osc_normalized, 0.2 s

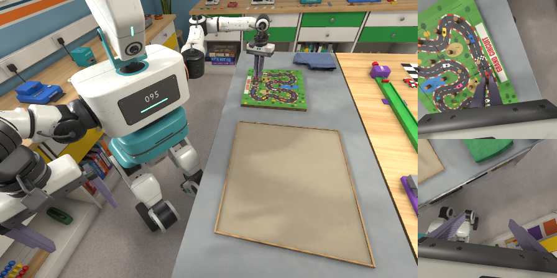R 341 -319 195, 0 0 -100, 0 -100 0, 128. L 64 652 42, 0 0 -100, -96 -29 0, 10. Base. Camera 693 -212 628, -56 43 -71, 67 74 -8

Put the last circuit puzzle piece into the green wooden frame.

[0.000, 0.000, 0.000, 0.000, 0.000, 0.000, -1.00, -0.001, -0.004, -0.012, 0.000, 0.000, -0.013, 0.99, 0.000, 0.000, 0.000]
